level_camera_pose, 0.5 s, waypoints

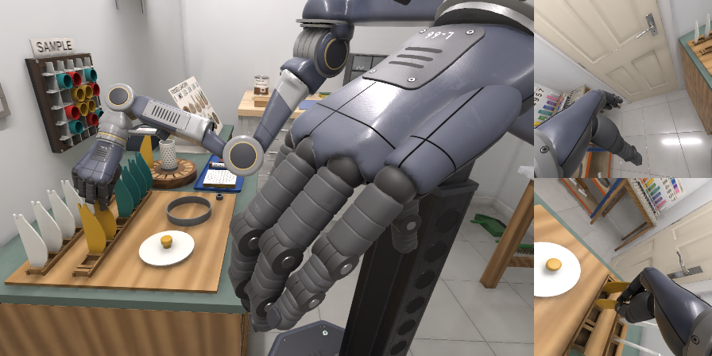R -352 364 564, -22 97 0, -1 0 -100, 0, tips 15 36 124, 17 50 125, 6 44 71, -10 40 63, -21 39 57. L 51 127 149, 0 100 0, 94 0 35, 96, tips 15 12 123, 21 -106 124, 4 -106 125, -13 -107 122, -28 -104 102. Base. Camera 485, 2 44 90, 100 -5 0
R412591391478597500499500400000t500500500i500500500m500500500r500500500l500500500 L513532287500600500594500535096t500500500i500500500m500500500r500500500l500500500 B500500500

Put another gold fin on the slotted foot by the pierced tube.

R412583391477597501495500400000t501510497i501497498m500500495r500501496l500501497
